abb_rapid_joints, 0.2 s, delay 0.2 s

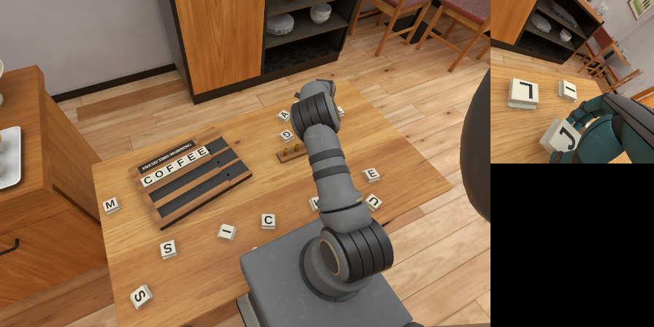R joints 7 64 -37 73 30 19 15, 563 -326 42, 0 0 -100, 55 -83 0, 35, tips 13 16 104, 20 63 105, 6 64 105. Torso joints 593. Base. Camera 20 244 794, 49 -24 -84, -43 -90 0
MoveAbsJ [6.9,64.2,-36.5,72.8,29.7,19.2,15.2], vmax, fine, tool0;
g_MoveTo 35.0;
Set_thumb [12.9,15.9,104.3];
Set_index [19.7,63.5,105.5];
Set_middle [5.7,63.5,105.1];
Set_torso [592.7];
Set_base [0.0,0.0,0.0];

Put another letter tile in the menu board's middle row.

MoveAbsJ [-18.4,60.8,-49.4,89.6,29.7,20.8,33.5], vmax, fine, tool0;
g_MoveTo 20.0;
Set_thumb [13.9,31.4,101.4];
Set_index [18.8,54.6,103.9];
Set_middle [5.5,54.6,103.1];
Set_base [0.1,-0.2,0.0];
